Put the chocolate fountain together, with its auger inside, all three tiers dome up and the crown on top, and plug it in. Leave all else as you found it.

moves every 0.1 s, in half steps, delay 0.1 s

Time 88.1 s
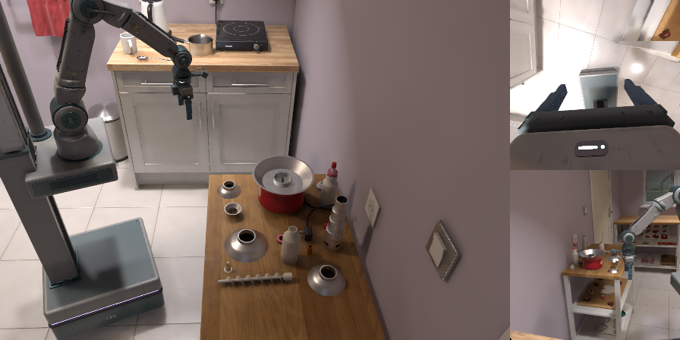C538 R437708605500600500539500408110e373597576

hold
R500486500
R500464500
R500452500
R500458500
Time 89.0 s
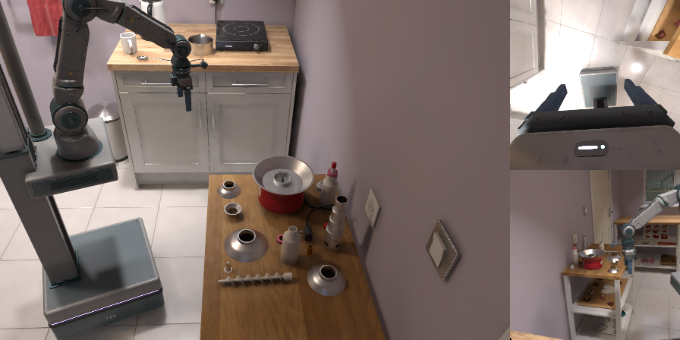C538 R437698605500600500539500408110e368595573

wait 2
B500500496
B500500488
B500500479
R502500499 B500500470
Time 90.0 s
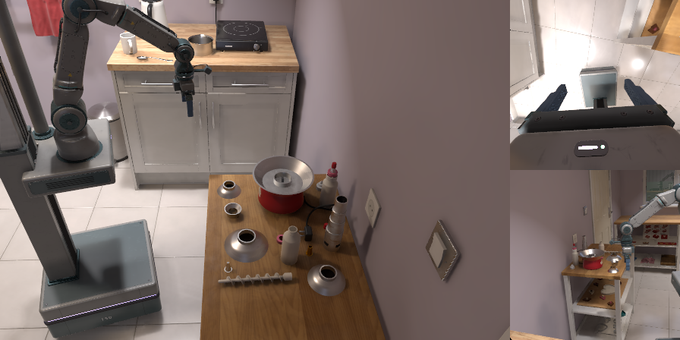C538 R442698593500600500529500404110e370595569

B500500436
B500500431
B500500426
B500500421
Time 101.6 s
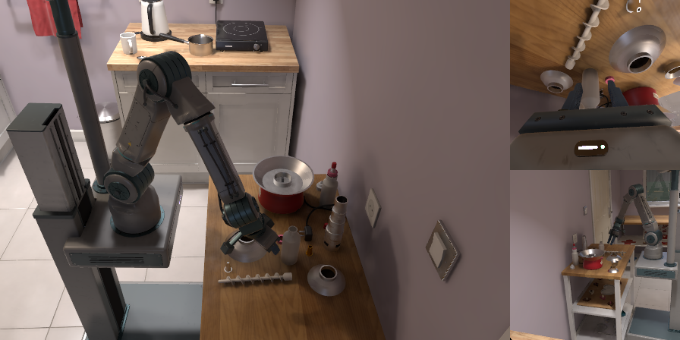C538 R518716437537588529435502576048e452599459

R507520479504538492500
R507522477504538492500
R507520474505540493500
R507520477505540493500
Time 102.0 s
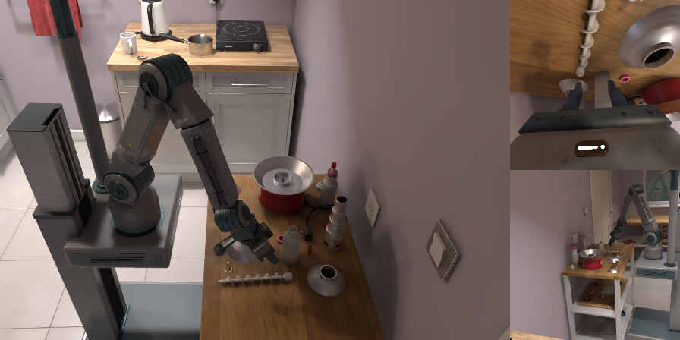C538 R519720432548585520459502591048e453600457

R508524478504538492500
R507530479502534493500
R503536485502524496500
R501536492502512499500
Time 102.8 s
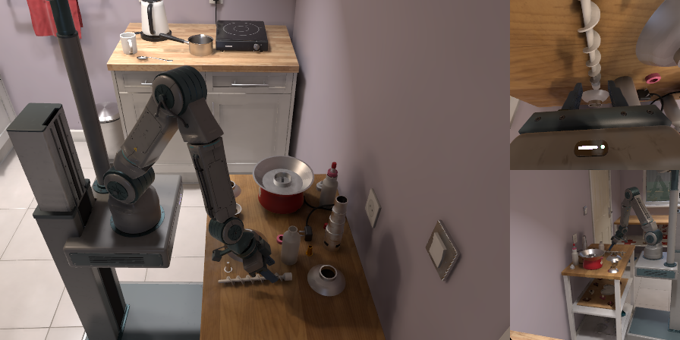C538 R521731426557582506490500599048e461605453

hold
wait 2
R503520500500502500500
R504540502
R504544502
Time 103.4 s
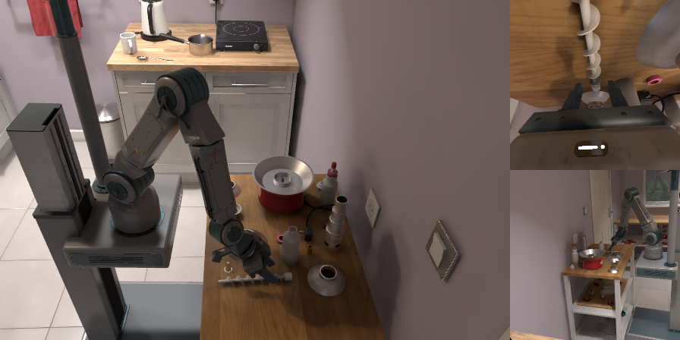C538 R521732426557582506490500600048e462605452

R503532500
R499516498
hold
hold
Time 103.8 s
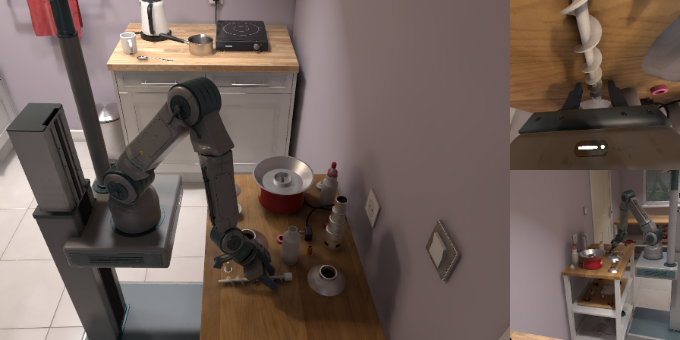C538 R521739427557582505491500600048e469610451

R500500500500500500475
hold
hold
R500498500500500500497
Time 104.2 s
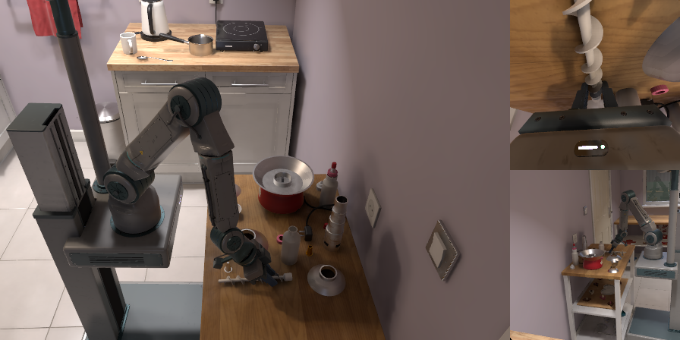C538 R521739426557582505491500600025e469610451

hold
hold
hold
R498474501498498501500
R498446501498496504500
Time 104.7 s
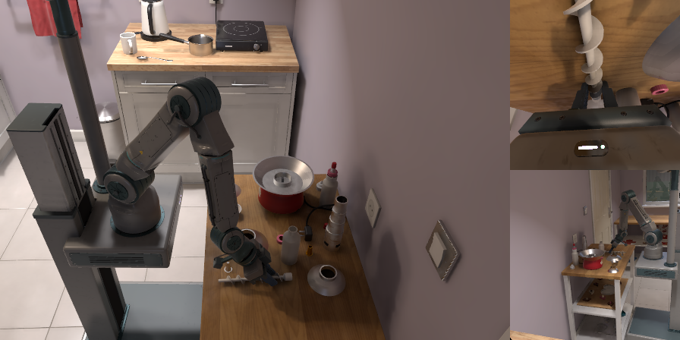C538 R521739426557582505491500600025e469610451

R497426502497492510500
R498426501495486517500e441460535
R499424498493482521500e459468558
R496424501493480526500e472476568
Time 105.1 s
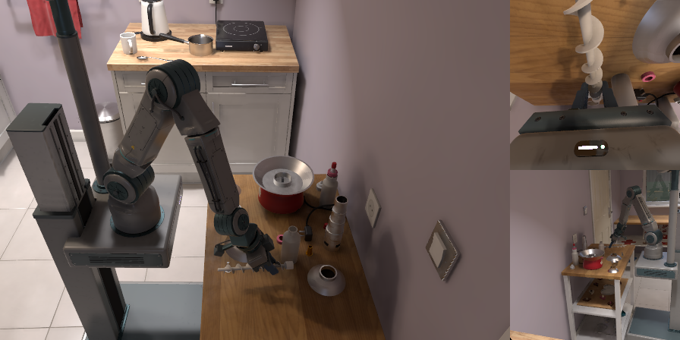C538 R521727427551585507485501599025e457602455

R494422502492478529500e473482560
R493420503491476530500e476486547
R492422506491476530500
R492430516488476530500
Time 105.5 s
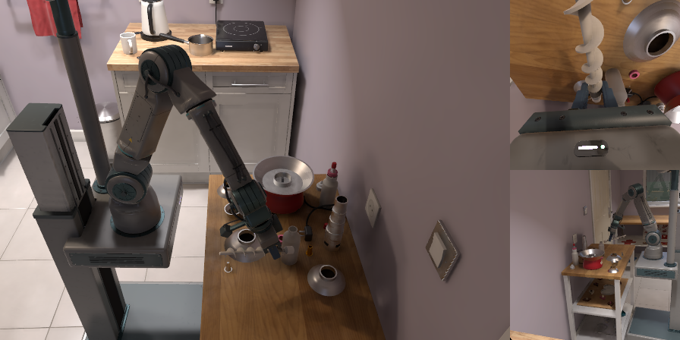C538 R520708428531595508467502594025e451598467

R496440527487476531500
R499450537485476530500
R502460547484476528500
R503472559484476528500
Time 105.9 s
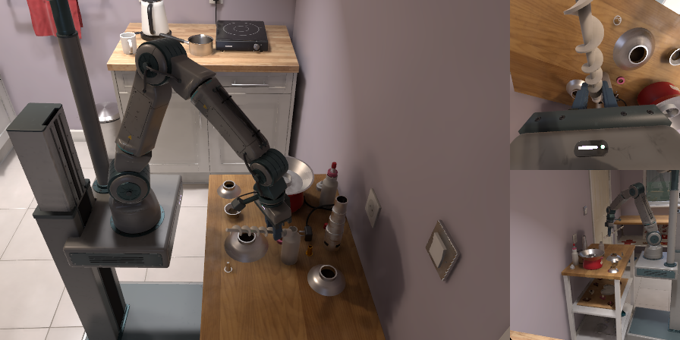C538 R519696433510599502451503587025e448596473

R505480567481476528500
R509490575480476526500
R509496582482476525500
R512498585480476523500
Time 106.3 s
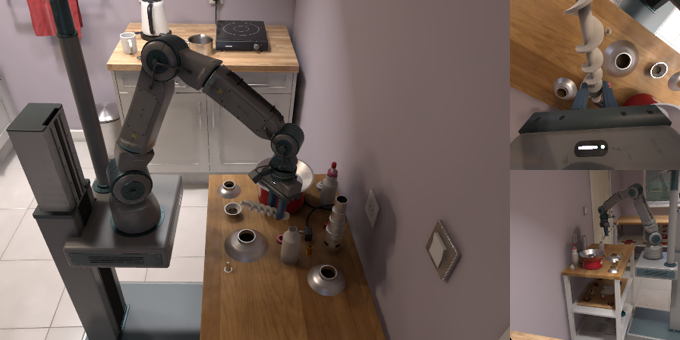C538 R520693445494599491439503579025e450597481

R512498585477476523500
R512498585477476523500
R513498584476476522500
R513498584475476520500
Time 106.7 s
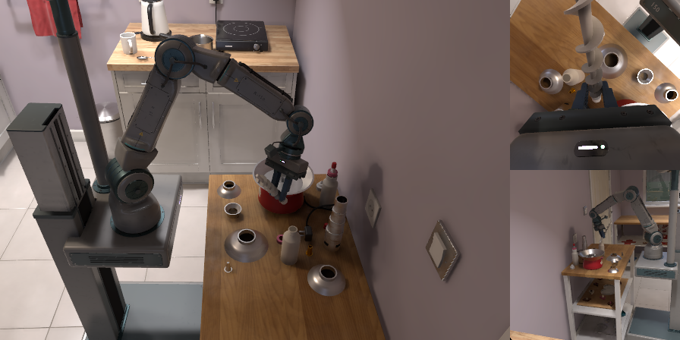C538 R522692463480594474426503567025e454601491

R513496584475476520500
R513496584474476518500
R516496584473476517500
R516496584473476514500
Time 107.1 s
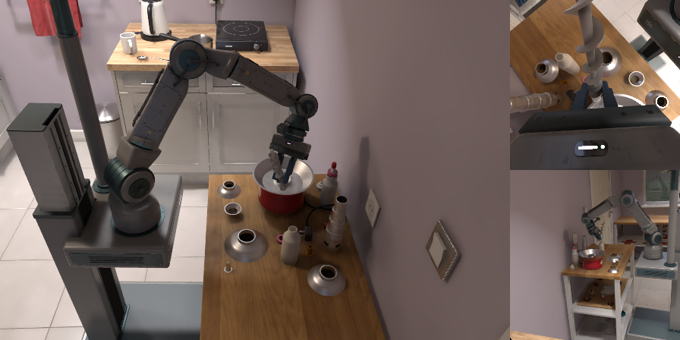C538 R525692482474583451414503550025e459607504

R518496583473476514500
R517494582473476514500
R517498582471476515500
R516512577473478514500
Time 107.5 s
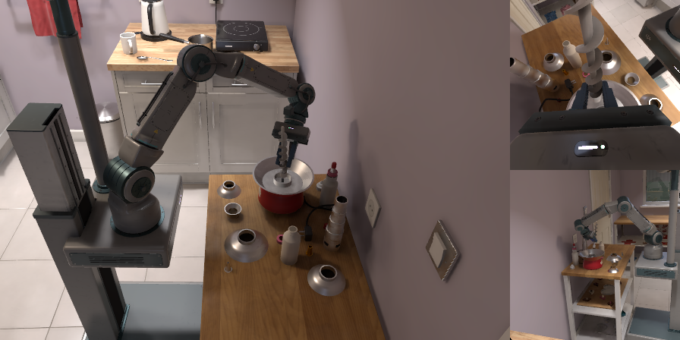C538 R529690500477569431406503534025e463616517

R514526566478480510500
R510534538487488506500
R503534513
R500526500
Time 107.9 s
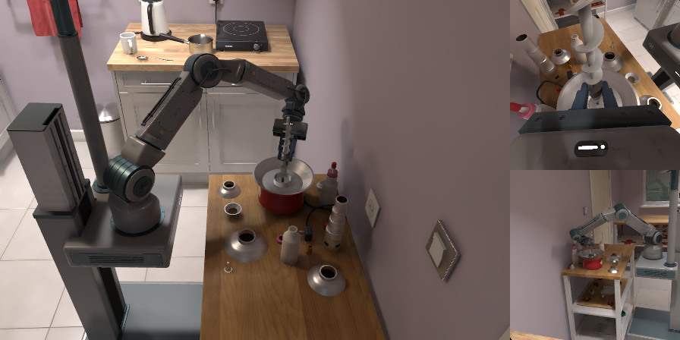C538 R531696511481557420403500523025e466627529

R500514500
R500504500
hold
hold
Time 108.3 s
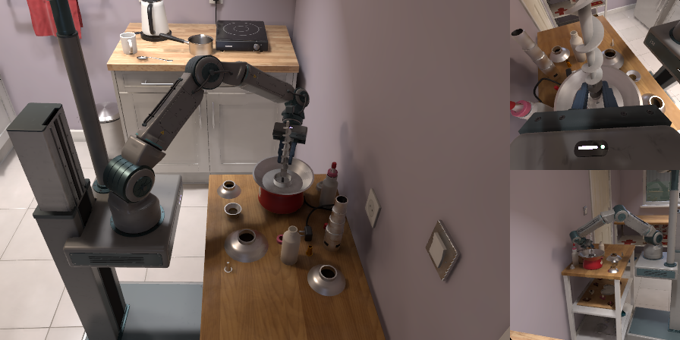C538 R531698511481558420403500523025e467629530

hold
hold
R501502502498492501500
R502502503497484502500
R501502504498482504500
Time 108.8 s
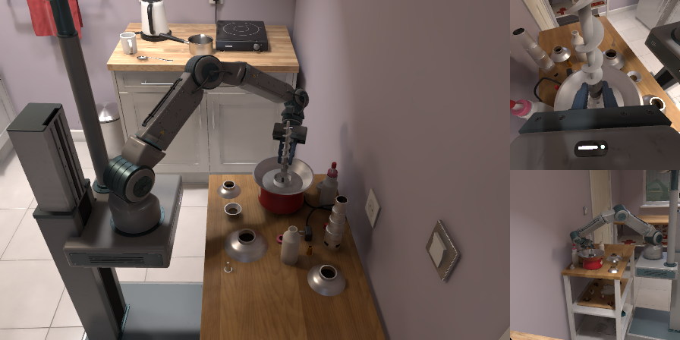C538 R531699511482557420402500522025e466629530

R501504504497482502500
R501512502498488501500
R498516501
R499518498
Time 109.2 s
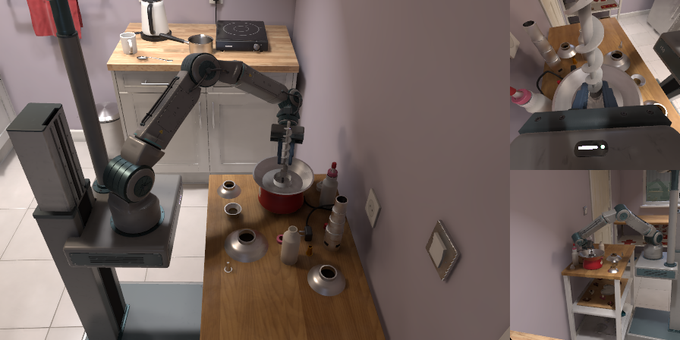C538 R531700512491556417401499510025e464628531

R500516500
R500516500
R500514500
hold
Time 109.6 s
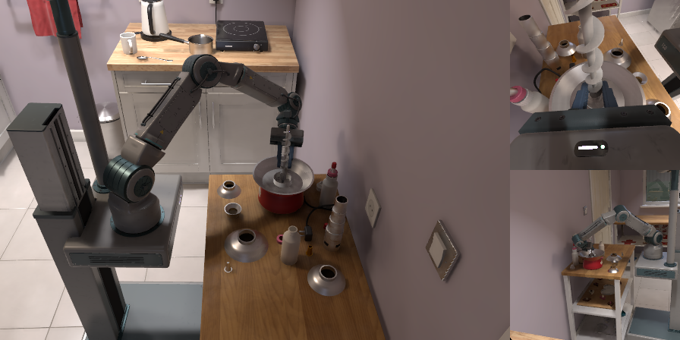C538 R531704512491555417401499510025e464629532

hold
R501500502
hold
R501502502
R501508502
R501516502
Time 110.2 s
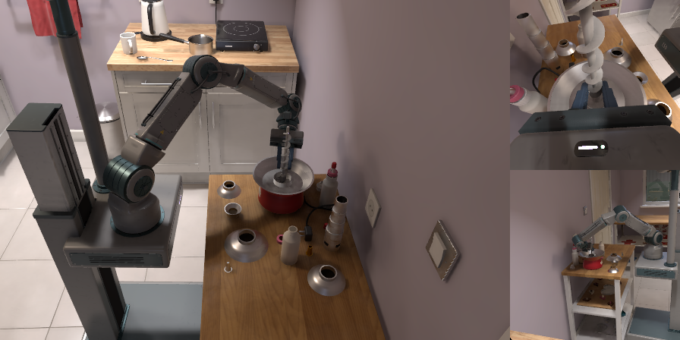C538 R531705511491555417401498510025e465630532

R501514502
hold
hold
hold
R500504500500498500538
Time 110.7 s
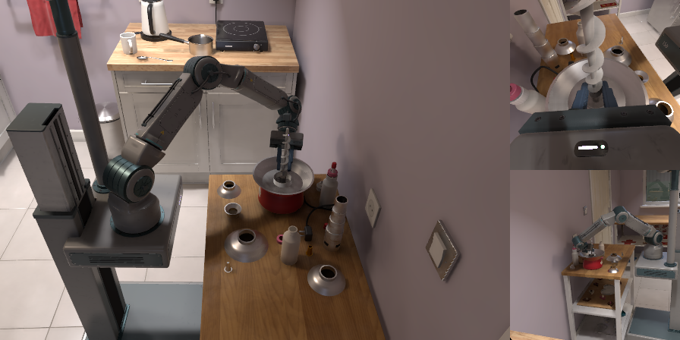C538 R531706512490555417401498511025e465631533

hold
R500502500
R500498500502500499500
hold
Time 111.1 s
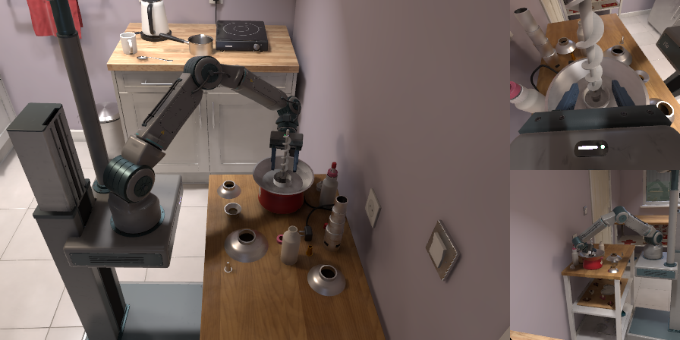C538 R531707512491555417400498510063e465631533

hold
hold
R503484520
R507464541
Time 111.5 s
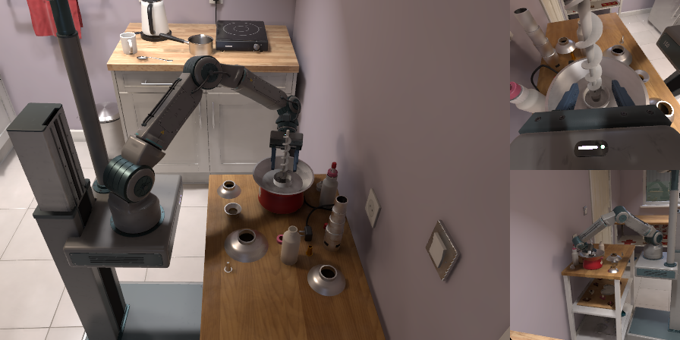C538 R531707512491556417400499510063e465631533

R506436552504496499500
R506416546508494501500
R505398529513492500500
R506394513513490500500
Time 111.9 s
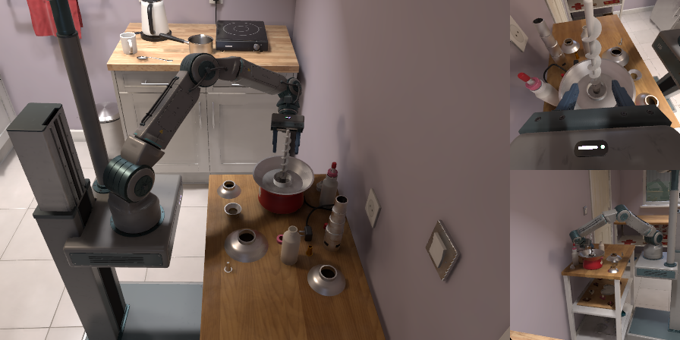C538 R532692522493559420400498507063e463629532

R504390502514488499500
R504390499516488500500
R511394488518486501500
R522404473518484501500
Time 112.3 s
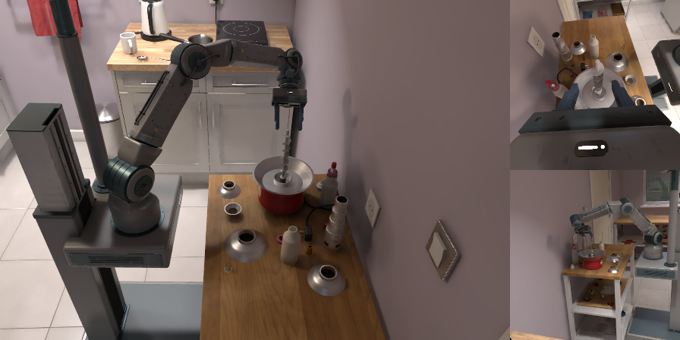C538 R533670522500567426400498498063e458618525

R532422447520484499500
R541446426520486502500
R550474412520486502500
R553494406517486502500
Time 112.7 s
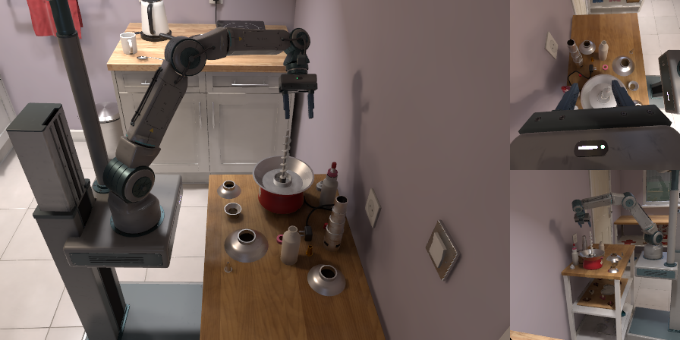C538 R540656511507577437401498487063e456610514

R552510405517486502500
R552522405515488503500
R552534408515488503500
R550542409515488503500
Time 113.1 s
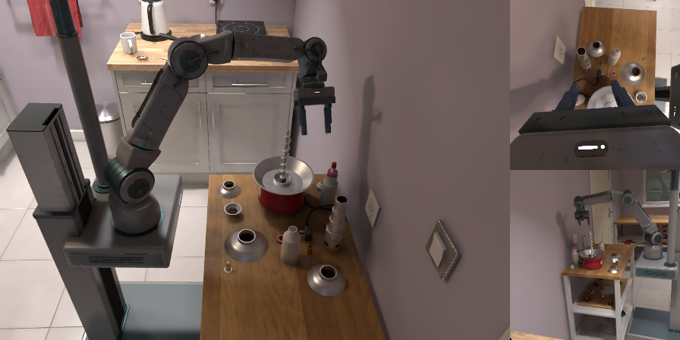C538 R551659492511584447402498478063e459607503

R547550414515488503500
R543556417515488503500
R544562421517486505500
R542564421517488505500
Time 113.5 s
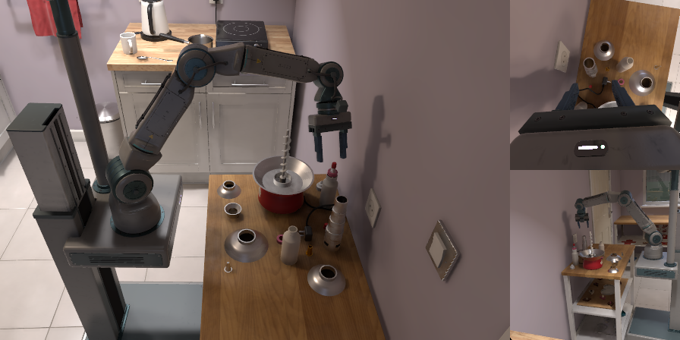C538 R561669474512590457405499469063e465608495

R540566425515488503500
R534566437512490503500
R522556460
R509544483503498500500
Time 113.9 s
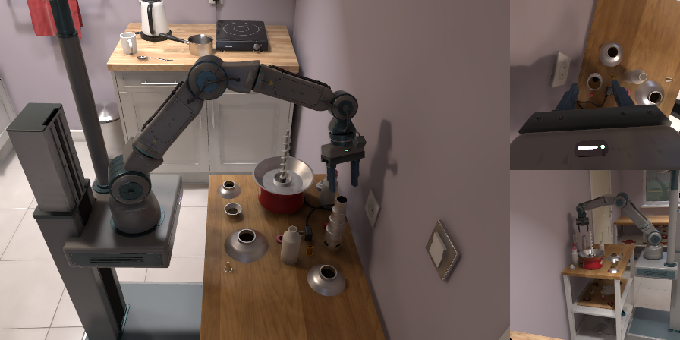C538 R569682460512594468407499462063e474612487

R500526497
R499514498
hold
hold
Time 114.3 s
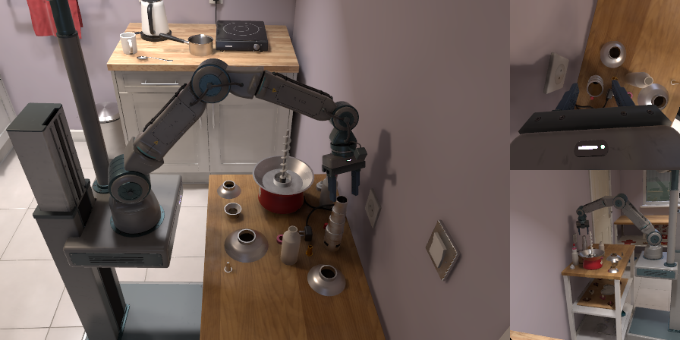C538 R569688459513594468408499462063e476614486

hold
R500500500
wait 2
R498518501
R500536503502498499500
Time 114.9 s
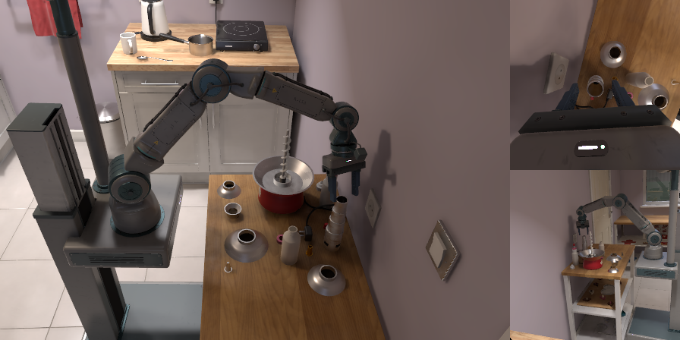C538 R569688459513594468408499462063e476614486

R498544504
R500538503
R498532501
R500526500
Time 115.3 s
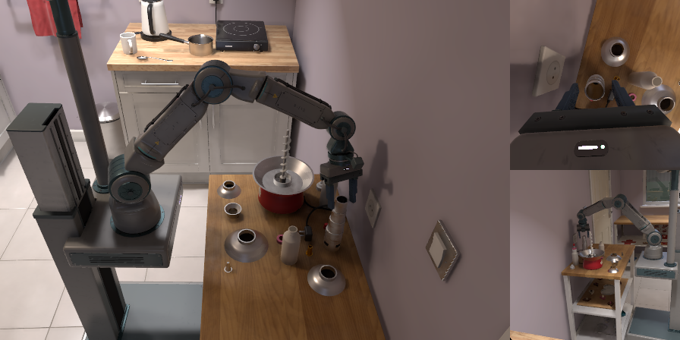C538 R569696459513594469408500461063e477615486

R500514500
hold
R500500500
R500500500500500500460
R500500500500500500460
R500500500500500500460
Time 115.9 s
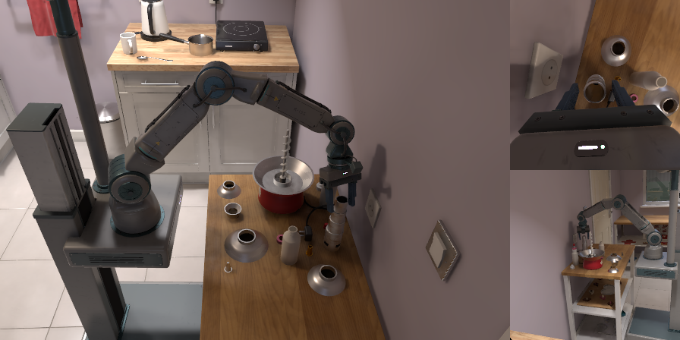C538 R569699459513594469408500461063e478616487

hold
hold
R500500500500500500460
hold
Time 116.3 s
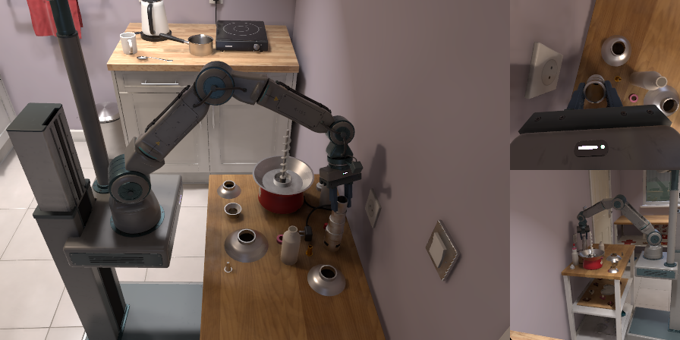C538 R569699460513594469408500461035e478616487

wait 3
R497470502
R493440508500498500500
R485412522500492497500
R474402538502488499500
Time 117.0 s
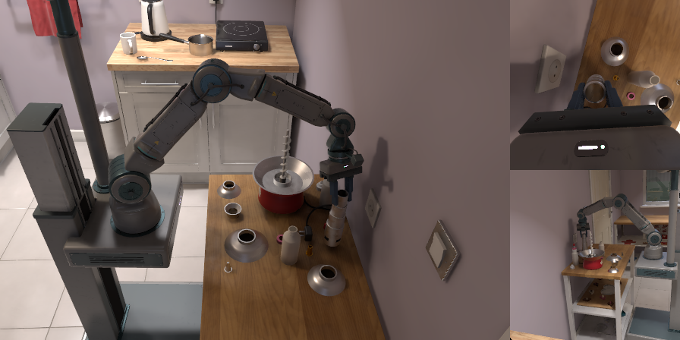C538 R568691461514594469408500460035e477614486

R466398550500484500500
R463398553500484500500
R463400553500484500500
R463400553500484500500
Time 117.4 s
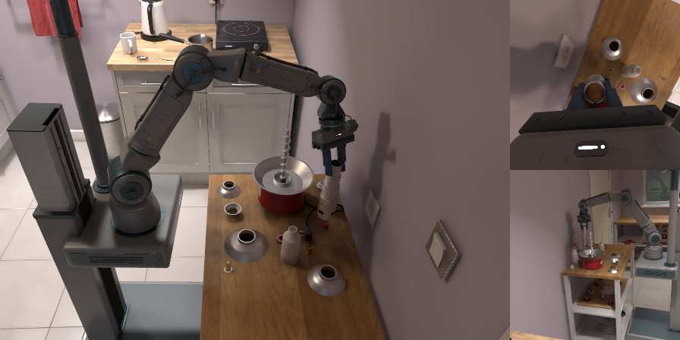C538 R561671470517594471413501450035e465606487

R463400553500482500500
R463400553500482500500
R463400553500482500500
R464402554500484500500
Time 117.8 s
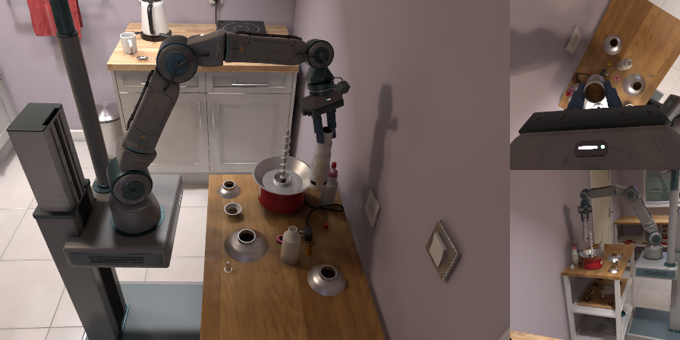C538 R554650481521594473420500440035e455600487

R464400554500484500500
R462400556502482499500
R461404557502482499500
R456412561500482500500
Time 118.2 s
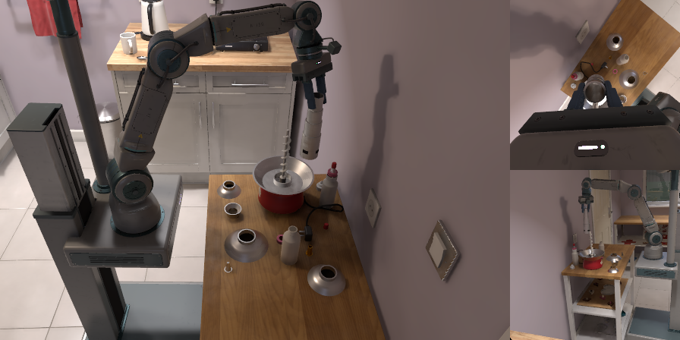C538 R546630492524594476428501430035e449598487

R451440573499482498500
R446468579499484498500
R453492563500488500500
R468504541501492502500
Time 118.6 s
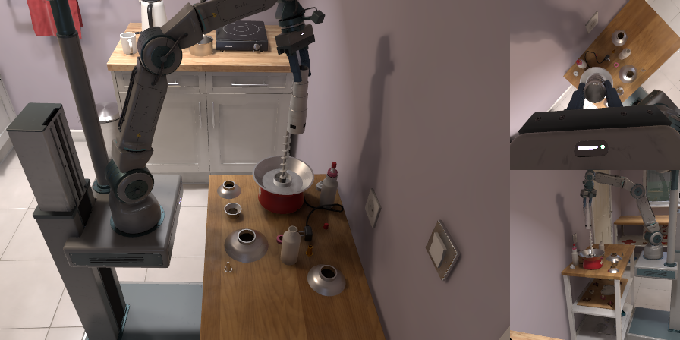C538 R535619507528594479437501422035e444596489

R488508520
R493504511
hold
hold
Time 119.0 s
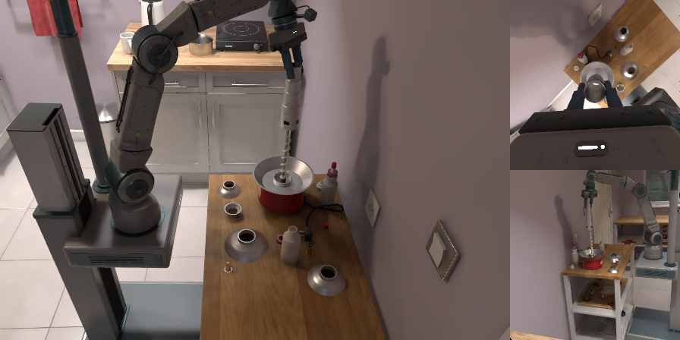C538 R532620511527594480439501421035e441596489

hold
hold
hold
R498516501
R500532503498500501500
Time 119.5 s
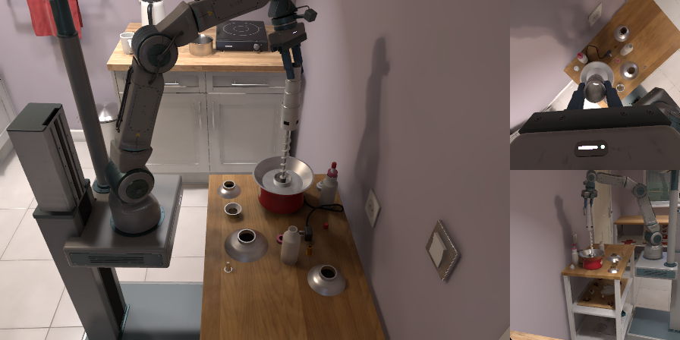C538 R532621511527594480439501421035e441595489

R500544503
R498550501
R497558500
R497564500
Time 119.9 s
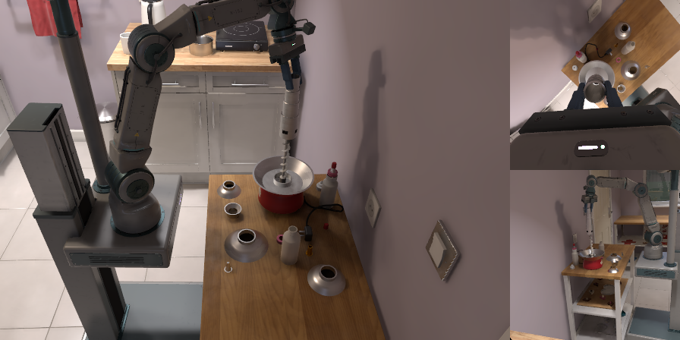C538 R532631512527594479439500421035e439595488

R500574500
R500582500
R499586498
R498586501
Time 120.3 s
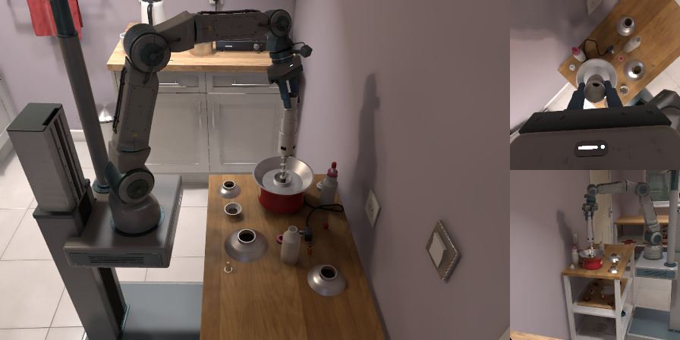C538 R532646512527594479439500421035e437594486

R498584501
R500580500
R499566498
R499548498
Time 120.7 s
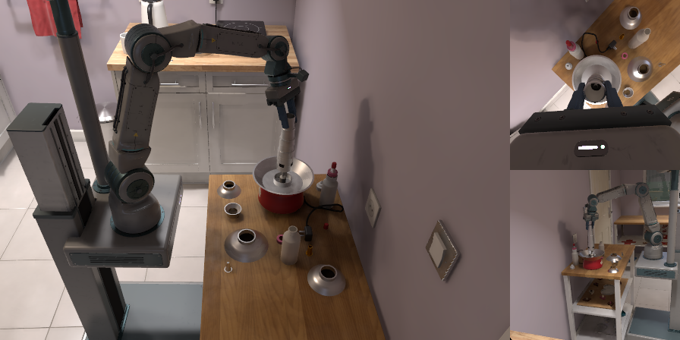C538 R532664512527594479439500421035e438594487

R497526500
R500508500
R500500500
hold
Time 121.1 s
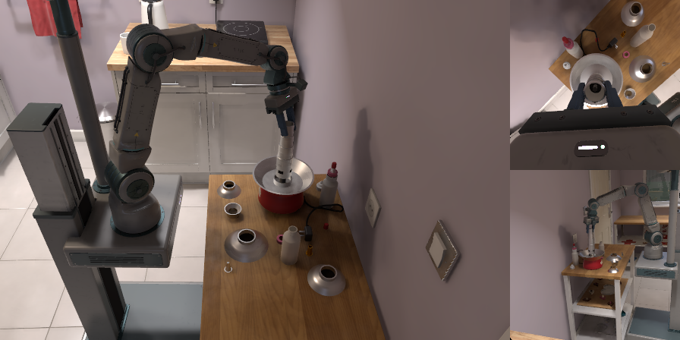C538 R532668512527594479439500421035e439595488

hold
R500508500
R502518499
R502524499
R500522500
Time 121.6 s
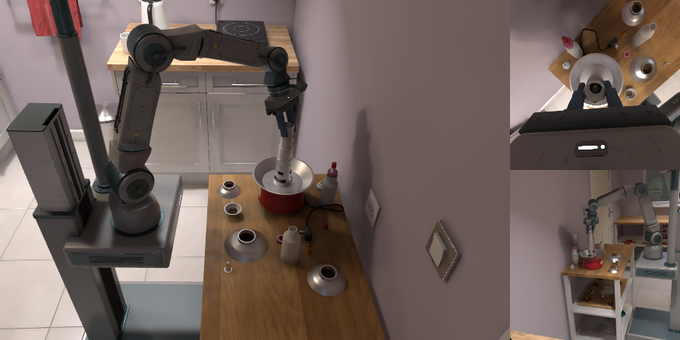C538 R532670512527594479439500421035e439595488

R498520501
R498520501
R500520500
R500520500
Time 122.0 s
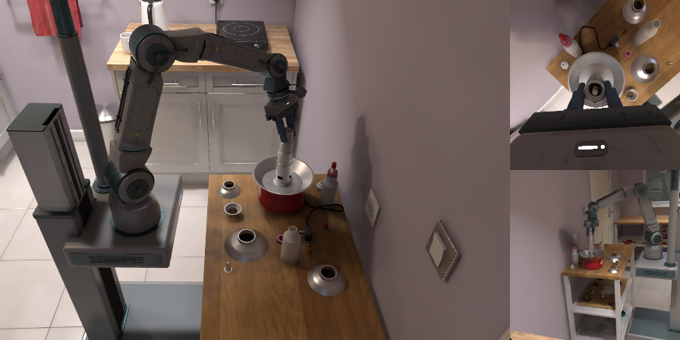C538 R533675512527594479439500421035e440595489

R499514498
hold
hold
R500506500500500500529
